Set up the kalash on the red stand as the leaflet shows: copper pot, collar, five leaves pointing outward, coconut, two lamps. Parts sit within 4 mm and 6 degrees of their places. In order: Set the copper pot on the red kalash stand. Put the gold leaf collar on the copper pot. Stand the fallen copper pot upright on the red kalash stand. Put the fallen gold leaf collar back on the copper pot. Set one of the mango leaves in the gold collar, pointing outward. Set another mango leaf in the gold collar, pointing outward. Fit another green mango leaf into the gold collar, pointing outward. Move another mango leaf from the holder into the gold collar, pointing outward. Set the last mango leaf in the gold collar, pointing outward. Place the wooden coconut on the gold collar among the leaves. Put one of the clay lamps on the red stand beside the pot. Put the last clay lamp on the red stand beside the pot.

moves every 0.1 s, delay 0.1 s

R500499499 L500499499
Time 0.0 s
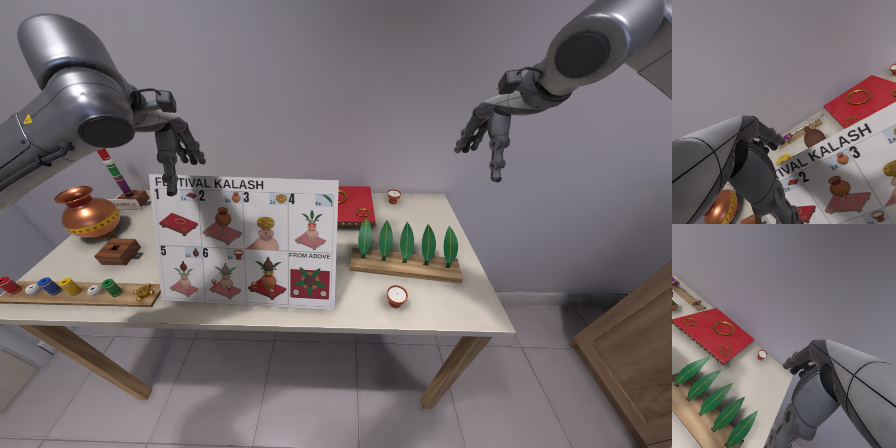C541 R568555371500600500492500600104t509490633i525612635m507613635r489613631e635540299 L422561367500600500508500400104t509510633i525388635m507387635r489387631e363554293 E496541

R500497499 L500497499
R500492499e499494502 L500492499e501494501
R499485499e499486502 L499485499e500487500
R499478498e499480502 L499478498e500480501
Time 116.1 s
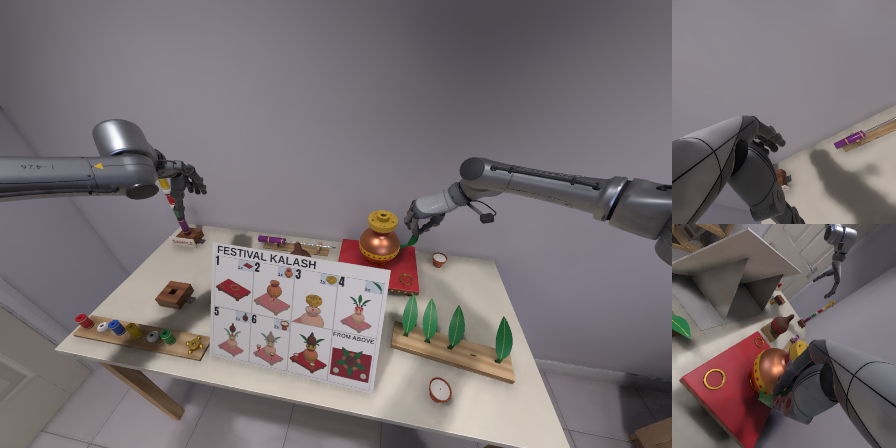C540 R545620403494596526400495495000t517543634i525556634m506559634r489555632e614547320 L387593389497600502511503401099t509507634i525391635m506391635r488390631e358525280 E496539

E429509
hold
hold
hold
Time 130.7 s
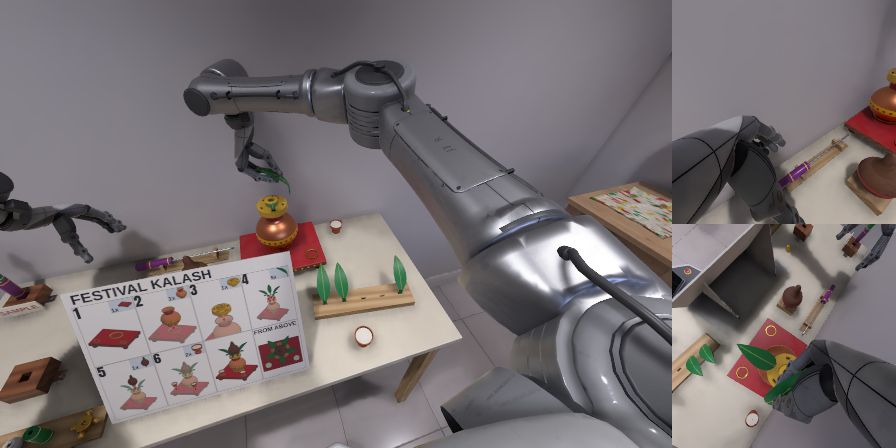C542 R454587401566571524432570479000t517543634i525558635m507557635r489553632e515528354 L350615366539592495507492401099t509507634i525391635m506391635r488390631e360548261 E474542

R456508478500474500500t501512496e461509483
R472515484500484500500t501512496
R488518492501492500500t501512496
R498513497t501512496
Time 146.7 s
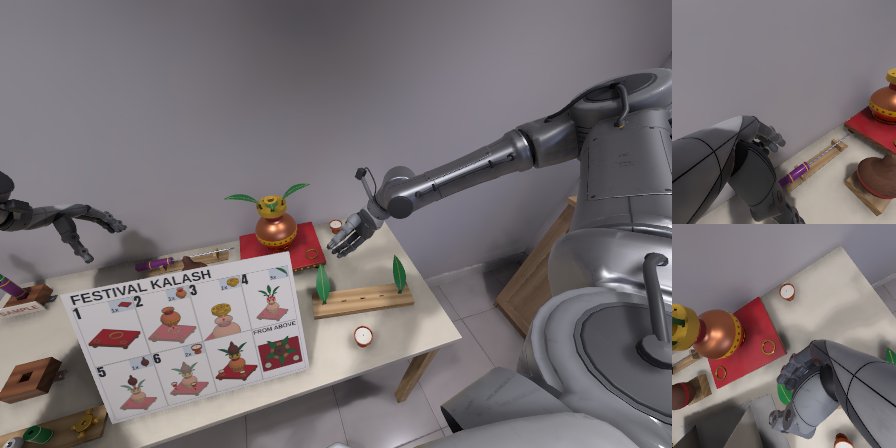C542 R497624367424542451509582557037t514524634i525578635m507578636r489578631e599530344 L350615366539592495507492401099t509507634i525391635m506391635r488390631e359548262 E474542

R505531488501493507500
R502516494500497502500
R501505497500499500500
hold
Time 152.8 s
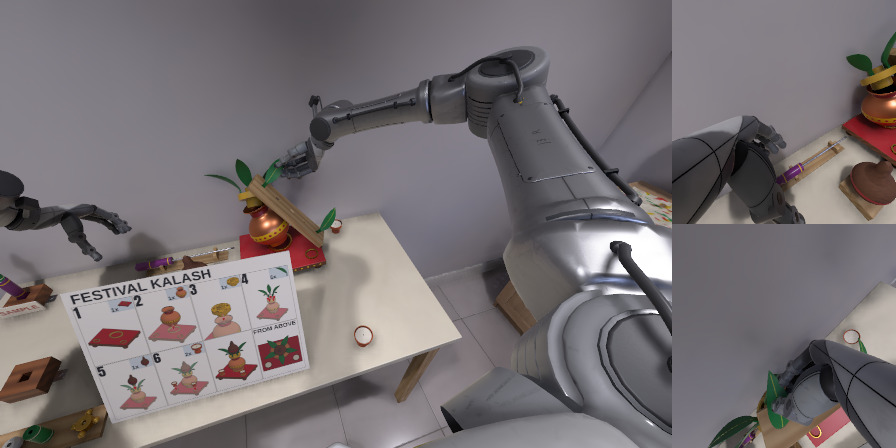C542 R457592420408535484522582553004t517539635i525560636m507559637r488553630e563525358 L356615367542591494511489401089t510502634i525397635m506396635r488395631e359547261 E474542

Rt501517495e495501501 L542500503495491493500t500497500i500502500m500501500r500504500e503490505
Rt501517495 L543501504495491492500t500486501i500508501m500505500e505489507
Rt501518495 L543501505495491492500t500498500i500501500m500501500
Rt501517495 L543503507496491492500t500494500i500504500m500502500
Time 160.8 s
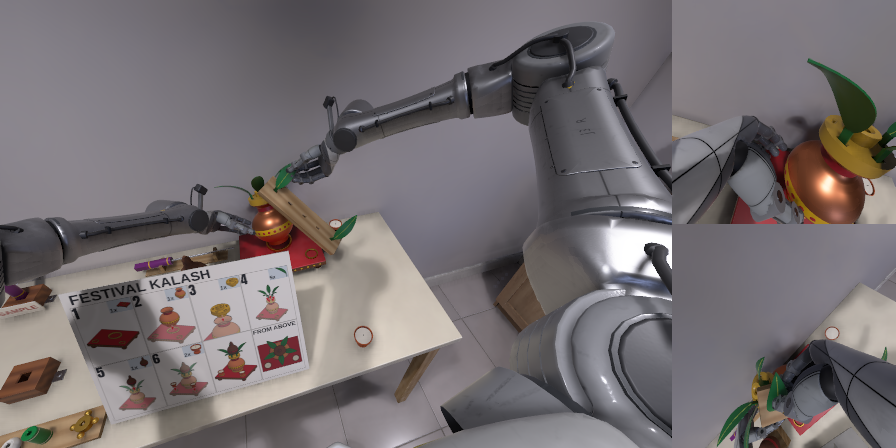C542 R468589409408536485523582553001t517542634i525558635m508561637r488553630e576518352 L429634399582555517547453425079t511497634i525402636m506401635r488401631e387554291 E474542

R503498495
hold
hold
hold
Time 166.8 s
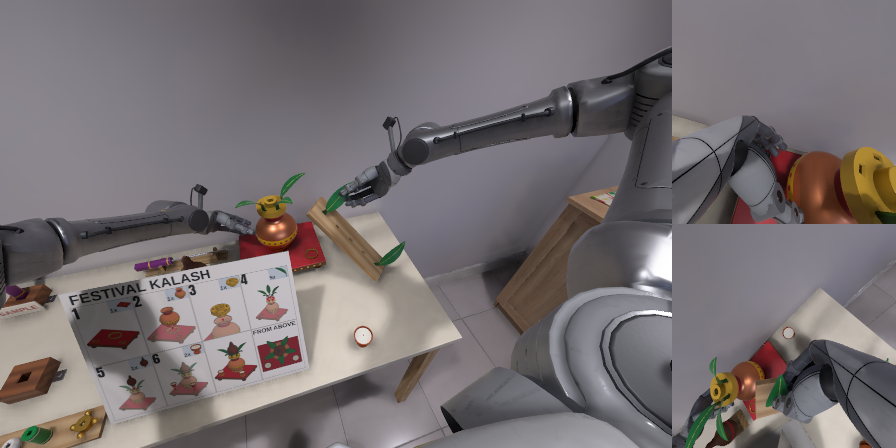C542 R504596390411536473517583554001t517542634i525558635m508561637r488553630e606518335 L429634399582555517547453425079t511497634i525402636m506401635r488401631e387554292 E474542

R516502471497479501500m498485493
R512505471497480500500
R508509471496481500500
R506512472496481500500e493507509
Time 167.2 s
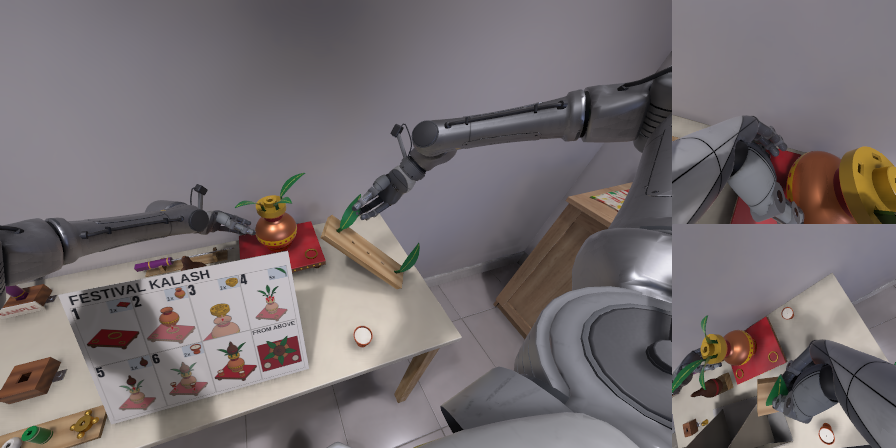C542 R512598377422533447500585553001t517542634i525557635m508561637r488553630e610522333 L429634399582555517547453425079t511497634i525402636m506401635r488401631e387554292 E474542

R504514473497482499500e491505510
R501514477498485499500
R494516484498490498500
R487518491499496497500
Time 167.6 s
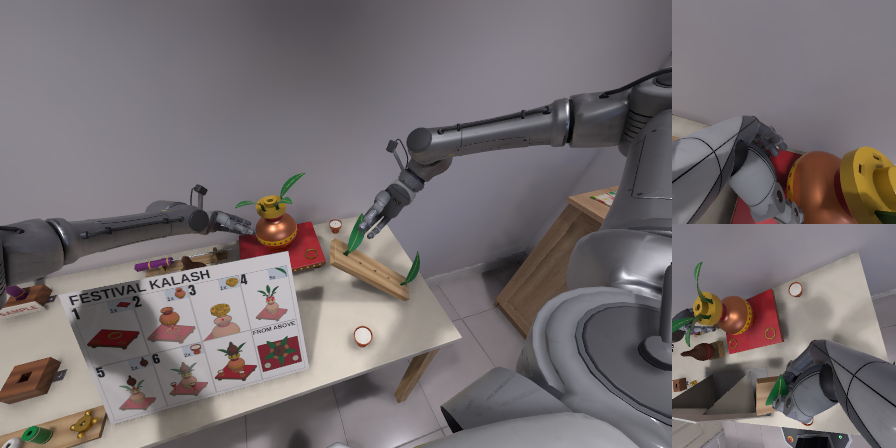C542 R513605367436531430489587548001t517542634i525557635m508561637r488553630e608524335 L429634399582555517547453425079t511497634i525402636m506401635r488401631e387554292 E474542

R484518494500499497500
R484518495
R483518495501500497500
R483517495
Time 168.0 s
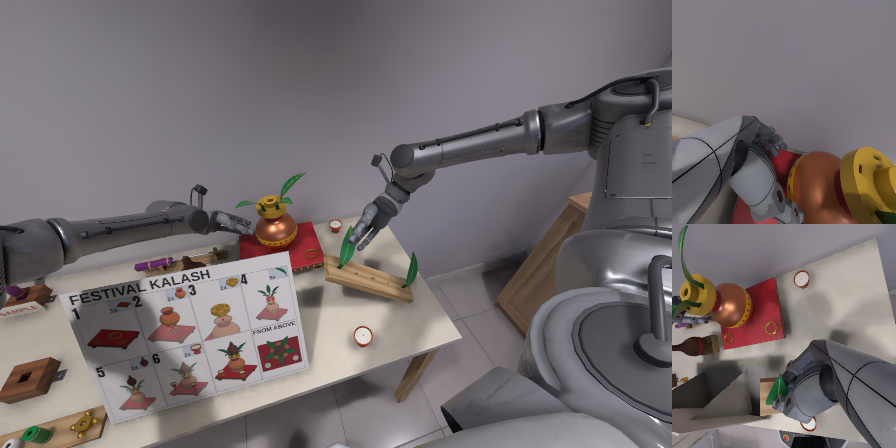C542 R507613365439533428490587548000t517542634i525557635m508559637r488553630e603528341 L429634399582555517547453425079t511497634i525402636m506401635r488401631e387554292 E474542

R482516496501500497500
R483517496501501497500
R483517496501501497500
R484518495500501497500e479506513
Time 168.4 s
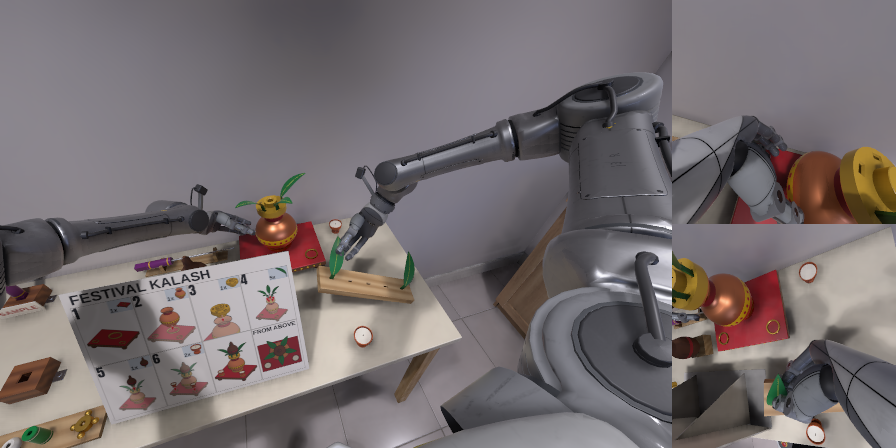C542 R500621364440536428494587549000t517542634i525557635m508558636r488553630e596531346 L429634399582555517547453425079t511497634i525402636m506401635r488401631e387554292 E474542

R485519496500501497500e478507513
R485519496501500497500e479509512
R487518496501500497500e479507511
R488518497501501497500e480508510
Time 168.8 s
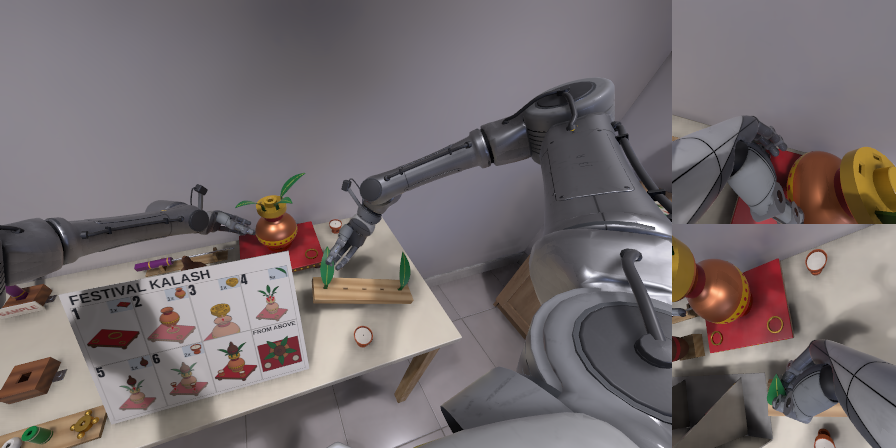C542 R493630362442539428498587549000t517542634i525558635m508557635r488553630e588534351 L429634399582555517547453425079t511497634i525402636m506401635r488401631e387554292 E474542

R490515497
R493512497501500498500
R494510497501500498500
R494511498i500497499m498491495
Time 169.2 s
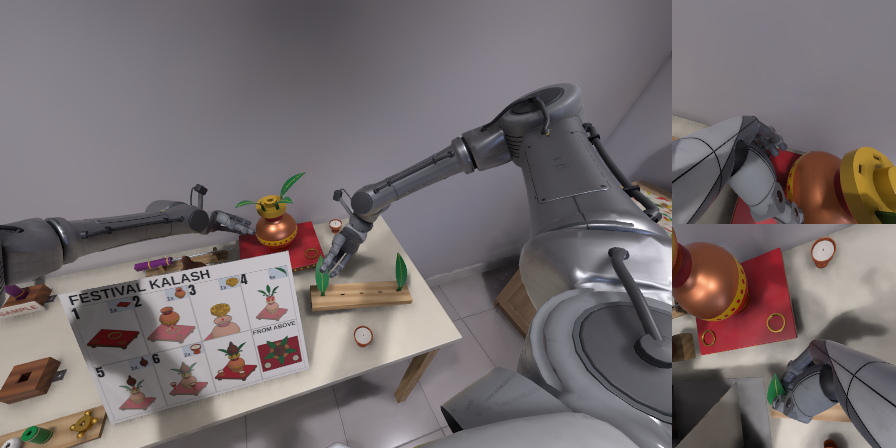C542 R490637362443541429500587550000t517542634i525558635m508557635r488553630e581536354 L429634399582555517547453425079t511497634i525402636m506401635r488401631e387554292 E474542

R494511498500501498500
R495510498
R497505498
R499501498
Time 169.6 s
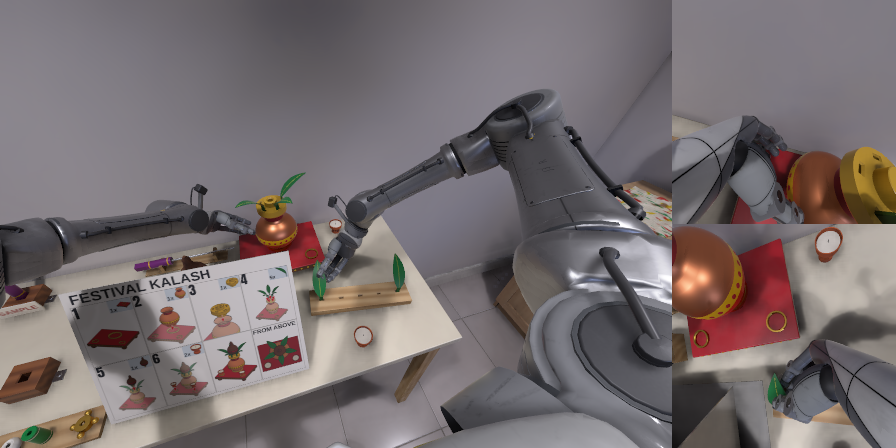C542 R487642361444542429502587550000t517542634i525558635m506556635r488553630e577539356 L429634399582555517547453425079t511497634i525402636m506401635r488401631e387554292 E474542

hold
hold
R500501499
R500504499t502509497m500494497
R499505498t501503499i500499500m500498499
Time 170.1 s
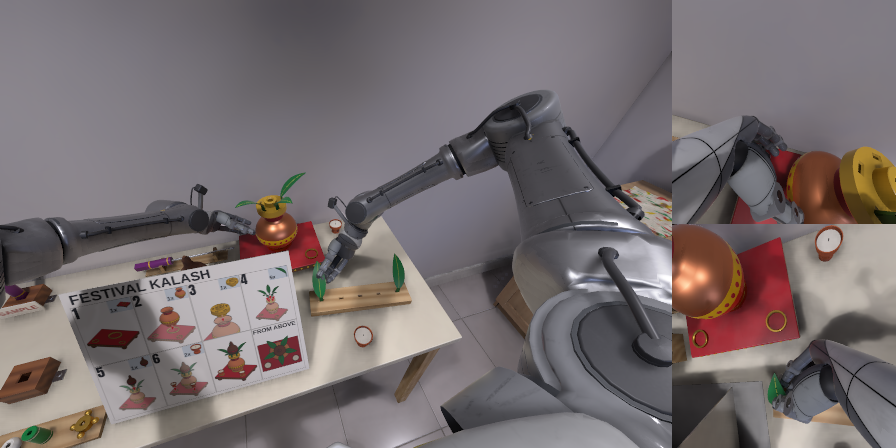C542 R487643361444542429502587550000t517542634i525558635m506556635r488553630e577540356 L429633399582555517547453425079t511497634i525402636m506401635r488401631e387554292 E474542

R499504498501500500500t500499500i500501500m500501500
Rr500501500
R500500498i500501500m500501500r500502500
Rt500499500i500502500m500501500r500502500
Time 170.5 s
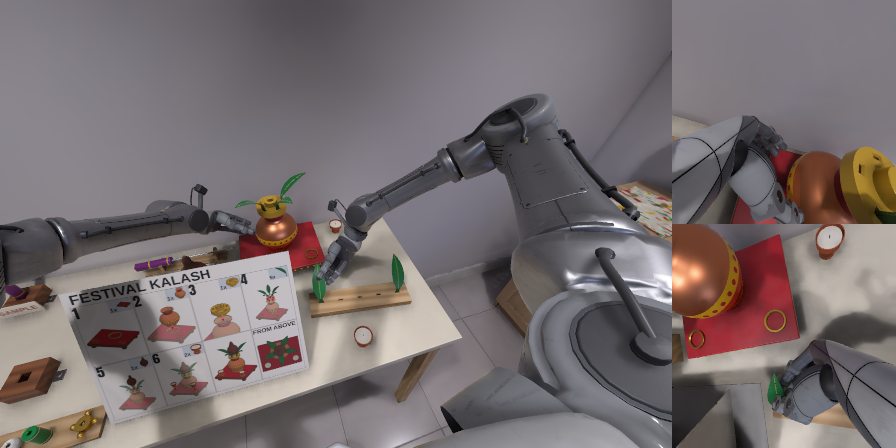C542 R487645361444543429502586551002t517540634i525559635m506558635r488553630e576541356 L429634399582555517547453425079t511497634i525402636m506401635r488401631e387554292 E474542

Rt500497500i500503500m500503500r500504500
Rt499493500i500507500m500509500r500509501
Rt499491500i500510500m500511500r500510500
Rt498490499i500511500m500512500r500511500
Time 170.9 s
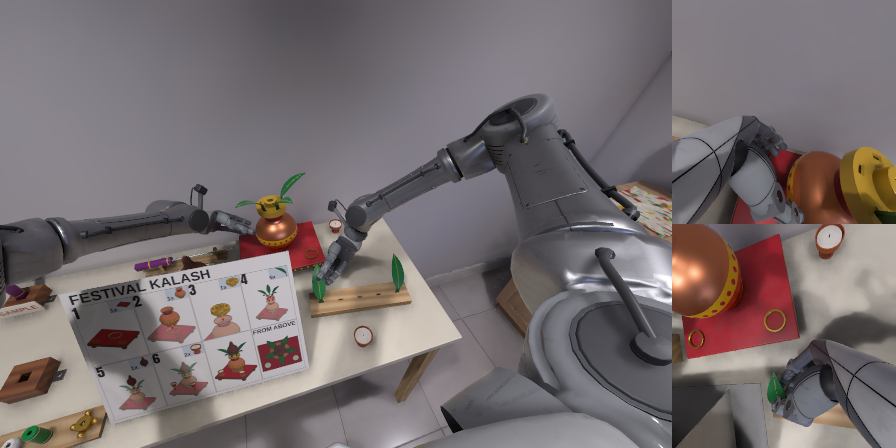C542 R487645361444543429502586550008t516537634i525562635m506562635r488558630e576541356 L429634399582555517547453425079t511497634i525402636m506401635r488401631e387554292 E474542

Rt499491499i500510500m500510500r500512500
Rt499495500r500511501
hold
Rt500499500
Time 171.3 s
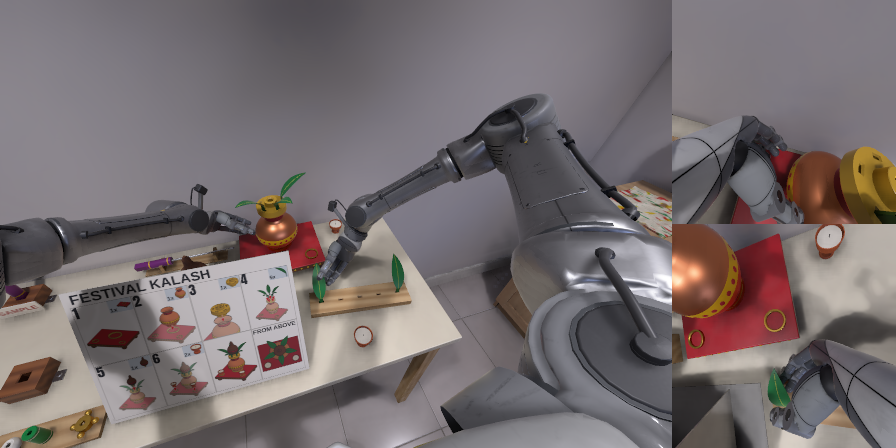C542 R487645361444543429502586550032t515527634i525575635m506575635r488573631e576541356 L429634399582555517547453425079t511497634i525402636m506401635r488401631e387554292 E474542

Rt499497500i500503500m500503500r500504500
hold
hold
R502499499t500498500i500502500m500501500r500502500 L498497497
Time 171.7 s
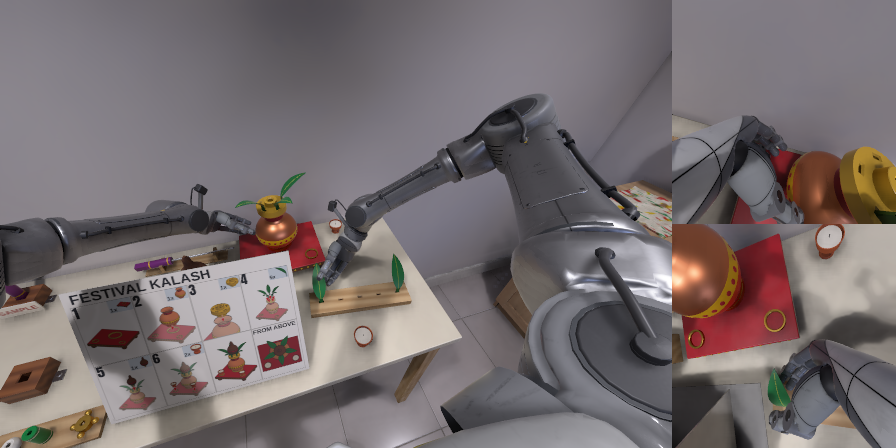C542 R487645361444543429502586550038t514524634i525578635m506578635r488579631e576541356 L429634399582555517547453425079t511497634i525402636m506401635r488401631e387554292 E474542

R512497500t500497500i500503500m500503500r500503500 L490492496
R521494502 L482486494
R522487502 L476483490500502502500
R519479501e515488493 L471481486500504504500
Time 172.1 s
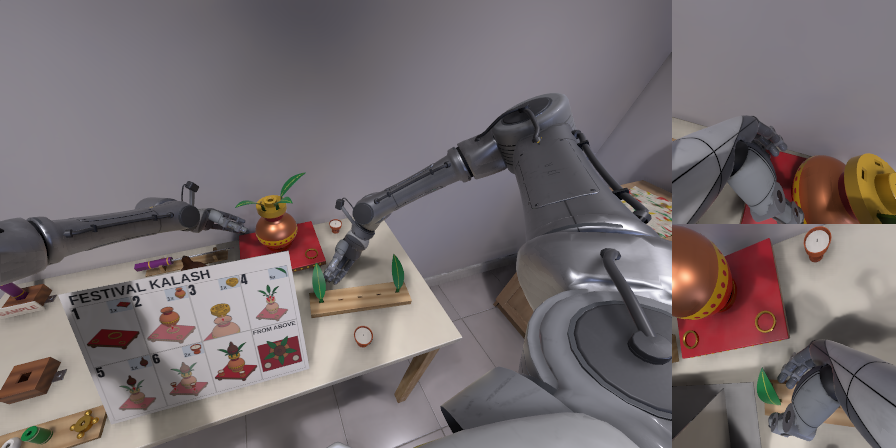C542 R493644362444543429502586550044t514521634i525581635m506581635r488582631e580540354 L424630398582555516547453425079t511497634i525402636m506401635r488401631e384553289 E474542

R512467501502497498500 L466481479501508507500
R506458500505493496500t500498500i500502500m500502500r500502500 L461480474501511510500e478489481
R508454500512485492500t499494500i500505500m500505500r500505500 L458479472502512512500
R513455500517479489500t499491500i500508500m500508500r500508500 L459479472502513512500
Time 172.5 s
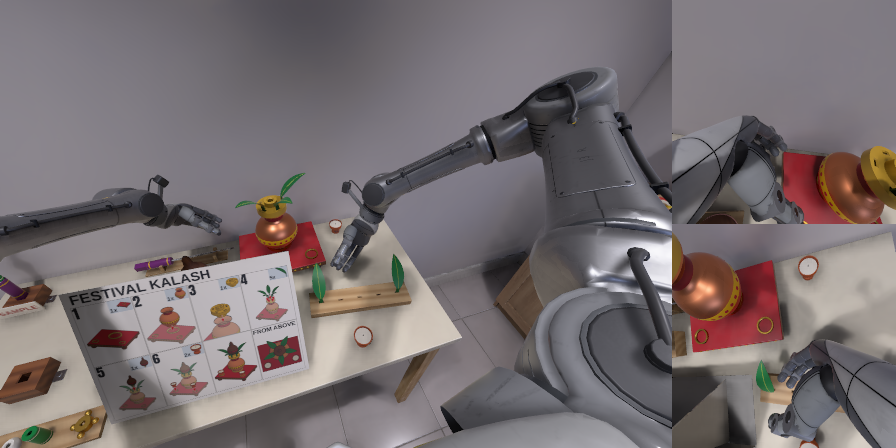C542 R499629363450549429502583556046t514520634i525582635m506583635r488583631e587531351 L408622389576565508543460419079t511497634i525402636m506401635r488401631e375548281 E474542

R515457500520476489500t498490500i500510500m500510500r500510500 L458481473503513512500
R515458500522475491500t498489500i500511500m500511500r500511500 L456483474503513512500e483496481
R514460500523475493500t498489500i500511500m500511500r500511500 L453487476504513511500e486499483
R511461501523474496500t498489499i499511500m500511500r500511500 L451490478505513511500e488503483
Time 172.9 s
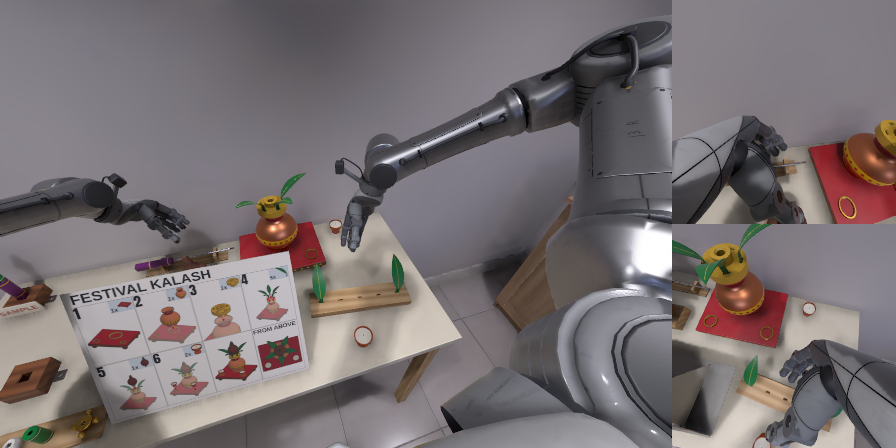C542 R507612364483576437489562578071t511507634i525595635m506595635r488596631e591517345 L389616378563578498533471410079t511497634i525402636m506401635r488401631e365543271 E474542

R506463503523474498500t498489499i499511500m500511500r500511500 L448494480505513512500e490509486
R499464505522473500500t498491499i500508500m500510500r500509500 L447495482506513512500e492510489
R488467510520472502500t499494500i500506500m500506500 L448498484507513510500e495511493
R476471516517471503500 L452500486507512509500
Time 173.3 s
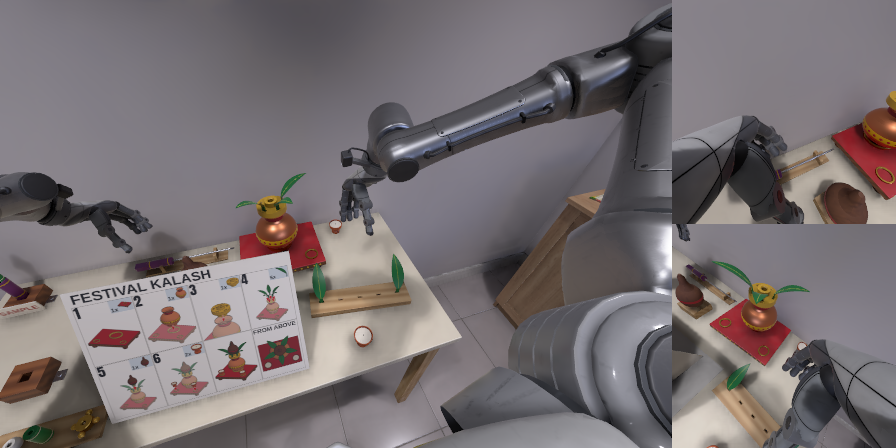C542 R509597368505593465458534584098t509494633i525608635m506608635r488609631e598510338 L365614369548588494518484403079t511497634i525402636m506401635r488401631e360545263 E474542

R462478522513473504500i500501500e475493513 L462501489505509507500
R453484526509476504500e464493519 L474501492503506505500
R449488527507478504500e457497522 L488499496502503503500
R449489526506479504500e455499521
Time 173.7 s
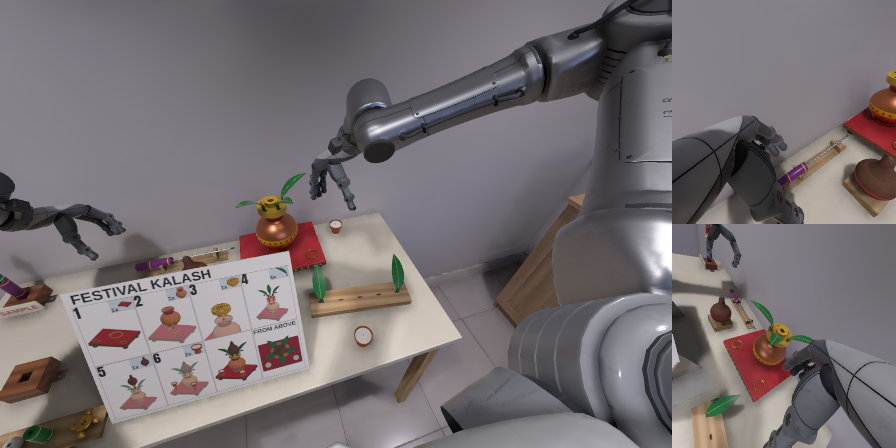C542 R492589379510598485426517565101t509493634i525610635m506610635r488610631e590507342 L350615365539592495507492401079t511497634i525402636m506401635r488401631e359548261 E474542

R450490525505480505500 L501498499
R450489526505480505500
R449490527504480505500
R450491526504480506500
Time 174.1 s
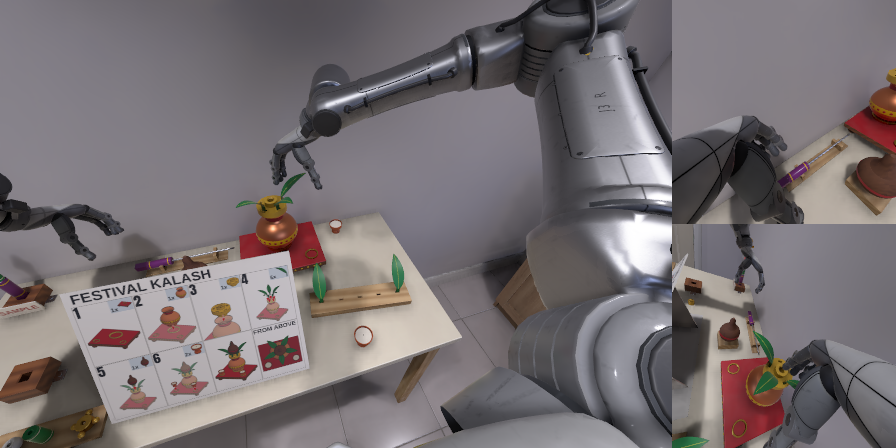C542 R470584391507600494409509540101t509493634i525610635m506610635r488610631e571507350 L350614365539592495507492401079t511497634i525402636m506401635r488401631e358548260 E474542

R453493524504481506500
R461498521503484505500
R476509512502490504500
R490516505501496502500e484516505 L502498498
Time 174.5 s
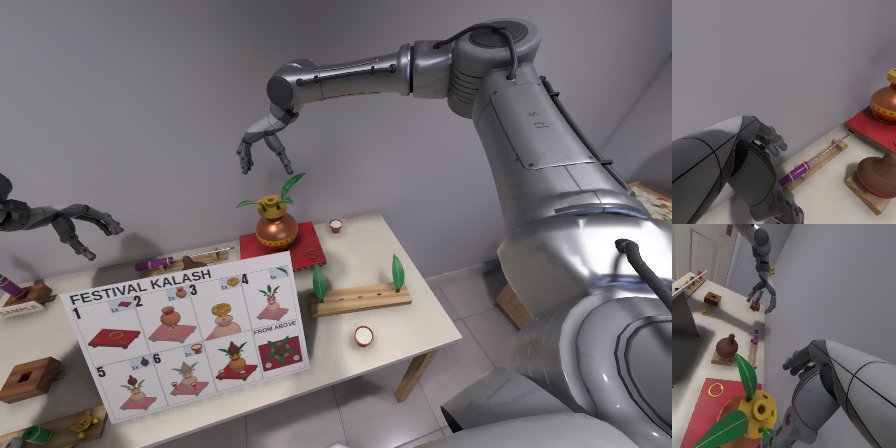C542 R451583401501600499401501515101t509493634i525610635m506610635r488610631e554517357 L350615365539592495507492401079t511497634i525402636m506401635r488401631e359548260 E474542

R498511501
hold
hold
hold
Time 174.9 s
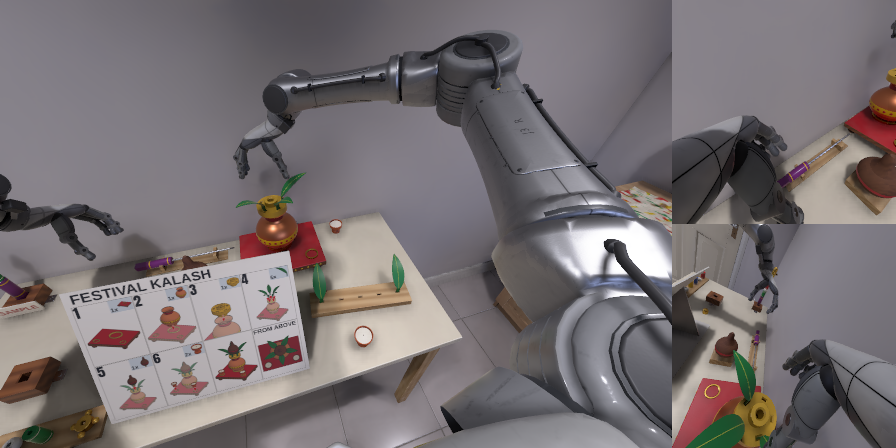C542 R449587402501600500401501513101t509493634i525610635m506610635r488610631e550520358 L350614365539592495507492401079t511497634i525402636m506401635r488401631e358548260 E474542

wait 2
R503499499 L502498499
hold
L502498499
hold
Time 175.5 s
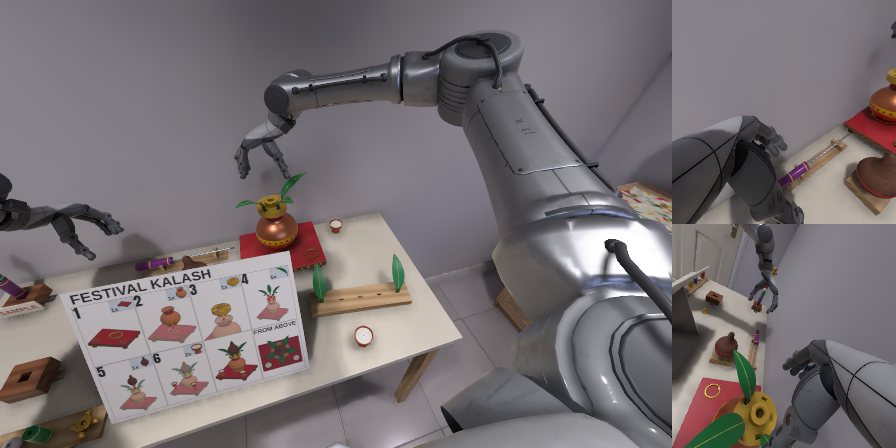C542 R450587402501600500401501513101t509493634i525610635m506610635r488610631e551520358 L350614365539592495507492401079t511497634i525402636m506401635r488401631e359548260 E474542

hold
R490500496
R477500491
R466501488
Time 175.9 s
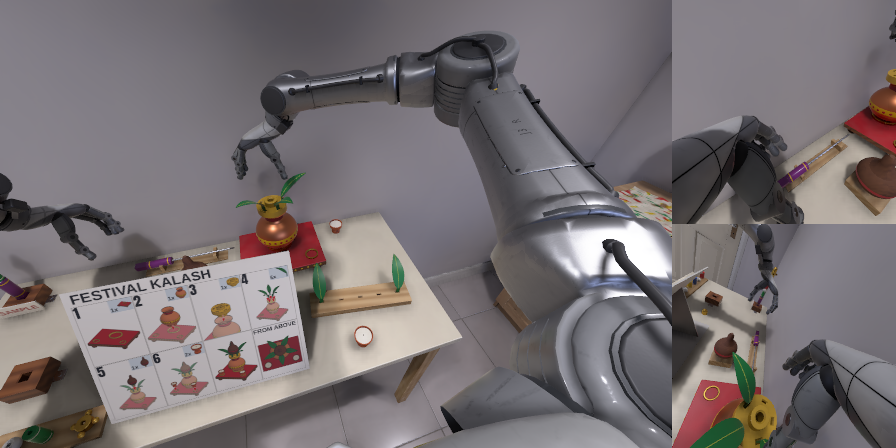C542 R446587401500600500401501514101t509493634i525610635m506610635r488610631e549520358 L350614365539592495507492401079t511497634i525402636m506401635r488401631e358548260 E474542

R461501486e463503499
R460501485e461504498
R461501485e462505496
R466505487e466508496
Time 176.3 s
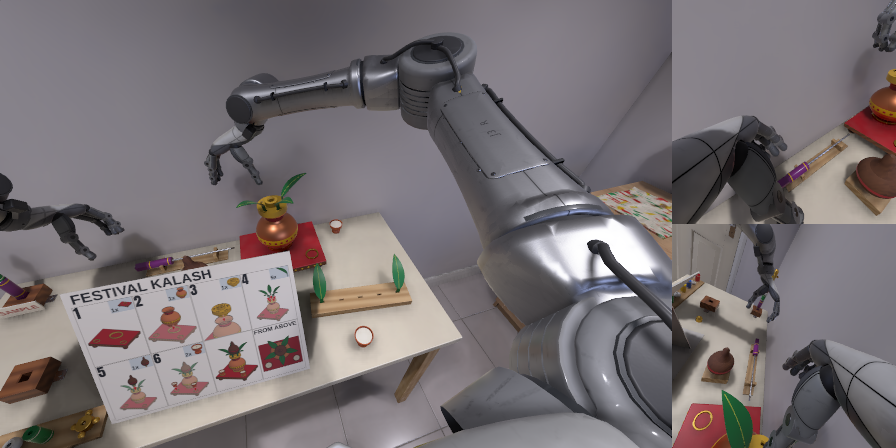C542 R430588395501600499401501513101t509493634i525610635m506610635r488610631e536521357 L351614365539592495507492401079t511497634i525402636m506401635r488401631e359548260 E474542

R474511490e472511497
R487518494e483514499
R498522497e492515501
R503519498e497514502
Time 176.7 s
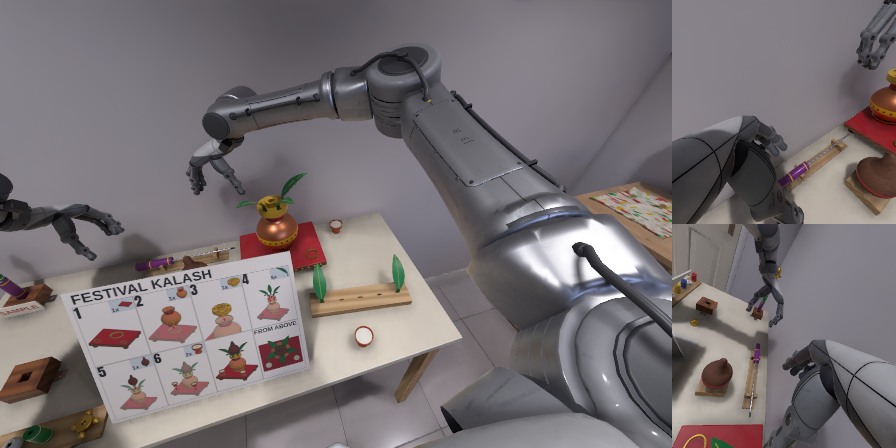C542 R420595392501600499401501513101t509493634i525610635m506610635r488610631e525524356 L351615365539592495507492401079t511497634i525402636m506401635r488401631e359548260 E474542

R504513497e499509501
R506506497
R507501496
hold
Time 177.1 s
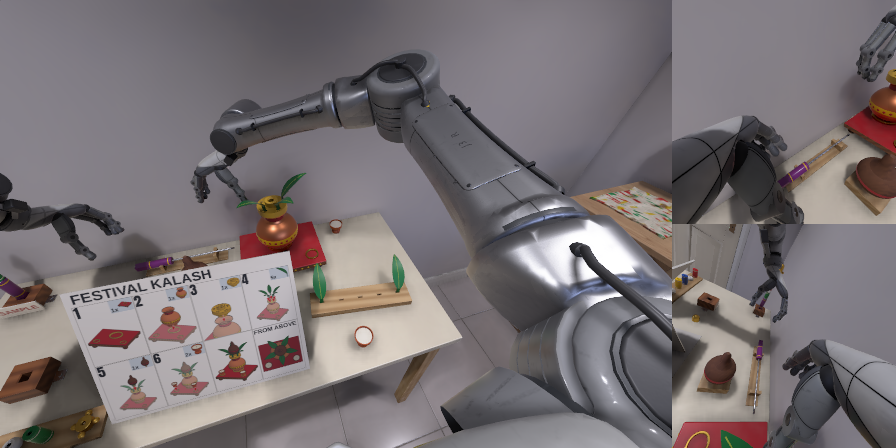C542 R422600391501600500401501514101t509493634i525610635m506610635r488610631e525526357 L351614365539592495507492401079t511497634i525402636m506401635r488401631e359548260 E474542

hold
L502499499
hold
R501498499
R500492500
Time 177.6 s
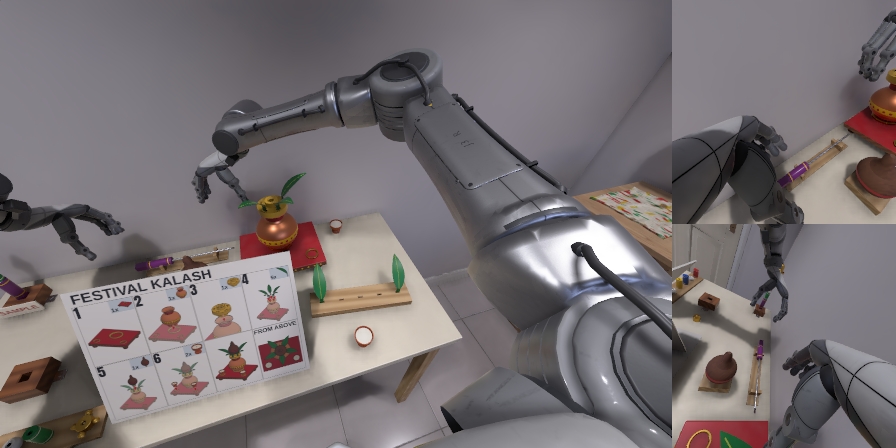C542 R422600391501600500401501513101t509493634i525610635m506610635r488610631e526526357 L351614365539592495507492401079t511497634i525402636m506401635r488401631e359548260 E474542

R500484501500500501500
R504475501
R510472503
R523480507e516493501
